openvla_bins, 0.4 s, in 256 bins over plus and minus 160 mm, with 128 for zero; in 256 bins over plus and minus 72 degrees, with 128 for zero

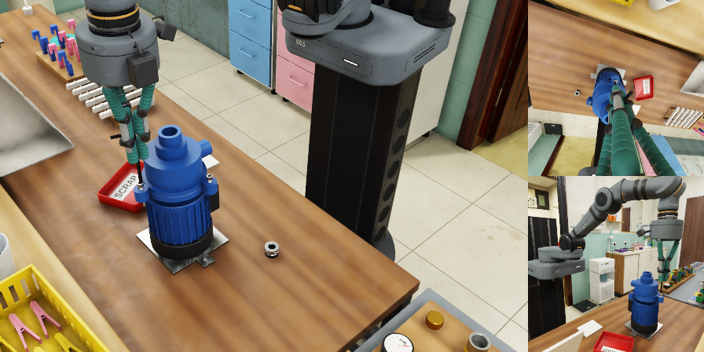R -190 -36 822, -1 77 63, -99 9 -13, 4. Base. Camera 732, 1 -77 -64

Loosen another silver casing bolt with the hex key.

128 131 131 129 99 105 0 128 128 128
